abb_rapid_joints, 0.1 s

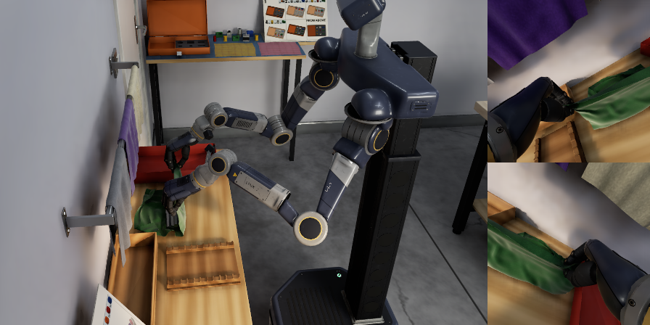R joints 21 34 -40 88 12 -67 26, 612 -116 112, 17 16 -97, 99 0 17, 0, tips 15 44 122, 22 53 125, 4 52 125, -13 50 120, -27 50 109. L joints 34 46 -61 89 23 -66 37, 615 126 137, 17 -16 -97, -99 1 -17, 0, tips 12 -42 124, 21 -49 125, 4 -50 125, -12 -47 121, -28 -49 109. Torso joints 594. Base. Camera 557 1322 1057, -11 -83 -54, -99 12 1
T_ROB_R: MoveAbsJ [21.0,33.8,-40.0,88.1,12.0,-66.9,26.0], vmax, fine, tool0;
T_ROB_R: g_MoveTo 0.0;
T_ROB_R: Set_thumb [14.9,44.5,122.1];
T_ROB_R: Set_index [22.4,53.0,125.4];
T_ROB_R: Set_middle [4.5,51.9,124.8];
T_ROB_R: Set_ring [-12.6,50.5,120.1];
T_ROB_R: Set_little [-27.3,49.7,109.0];
T_ROB_L: MoveAbsJ [33.8,46.4,-60.7,89.3,22.8,-66.5,37.1], vmax, fine, tool0;
T_ROB_L: g_MoveTo 0.0;
T_ROB_L: Set_thumb [11.8,-42.5,124.5];
T_ROB_L: Set_index [21.3,-49.5,125.4];
T_ROB_L: Set_middle [3.6,-49.6,125.1];
T_ROB_L: Set_ring [-12.4,-46.8,121.4];
T_ROB_L: Set_little [-28.0,-49.4,109.4];
Set_torso [593.8];
Set_base [0.0,0.0,0.0];

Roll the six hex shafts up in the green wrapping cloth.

T_ROB_R: MoveAbsJ [22.1,31.3,-40.4,92.0,11.3,-69.7,25.8], vmax, fine, tool0;
T_ROB_R: Set_thumb [17.6,60.4,115.0];
T_ROB_R: Set_index [20.4,40.0,120.4];
T_ROB_R: Set_middle [4.4,47.8,122.2];
T_ROB_R: Set_ring [-12.5,51.1,120.5];
T_ROB_R: Set_little [-27.2,49.7,109.0];
T_ROB_L: MoveAbsJ [36.5,44.6,-62.5,94.2,22.4,-69.9,37.8], vmax, fine, tool0;
T_ROB_L: Set_thumb [16.8,-60.4,116.9];
T_ROB_L: Set_index [19.8,-38.8,120.8];
T_ROB_L: Set_middle [4.6,-45.5,123.0];
T_ROB_L: Set_little [-27.8,-49.6,109.4];
